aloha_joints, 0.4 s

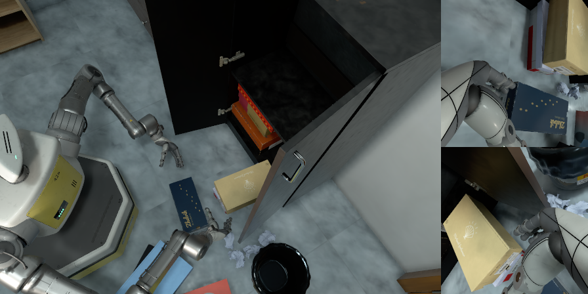R joints 66 27 -81 85 61 -31 119, 677 142 250, -24 86 -44, 81 -7 -58, 104, tips 9 -10 133, 25 112 135, 6 113 135, -11 113 131. L joints -33 62 -14 128 47 -21 112, 383 345 186, 37 -89 -27, -57 -44 69, 104, tips 9 10 133, 25 -112 135, 6 -113 135, -11 -113 131. Torso joints 111. Camera 735 -185 1608, -9 43 -90, 97 25 2
[-0.582, 1.076, -0.244, 2.242, 0.827, -0.359, 1.954, 1.00, 0.009, 0.010, 0.133, 0.025, -0.112, 0.135, 0.006, -0.113, 0.135, -0.011, -0.113, 0.131, 1.147, 0.464, -1.410, 1.475, 1.072, -0.543, 2.080, 1.00, 0.009, -0.010, 0.133, 0.025, 0.112, 0.135, 0.006, 0.113, 0.135, -0.011, 0.113, 0.131, 0.111]

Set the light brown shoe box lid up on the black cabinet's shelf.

[-0.363, 0.762, -0.171, 2.204, 0.560, -0.682, 2.140, 1.00, 0.009, 0.010, 0.133, 0.025, -0.112, 0.135, 0.006, -0.113, 0.135, -0.011, -0.113, 0.131, 1.185, 0.390, -1.387, 1.432, 1.039, -0.619, 2.156, 1.00, 0.009, -0.010, 0.133, 0.025, 0.112, 0.135, 0.007, 0.113, 0.135, -0.011, 0.113, 0.131, 0.111]
